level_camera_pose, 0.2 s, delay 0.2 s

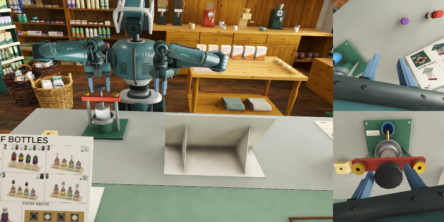R -303 442 1023, 0 100 0, 98 0 19, 64. L -17 455 1048, 0 100 0, 72 0 -70, 40. Base. Camera 688, 1 47 88, 100 -3 0
R424611506500600500598500519064 L496614512500600500572500430040 B500500500

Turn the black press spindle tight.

R424611506501600500600500490014
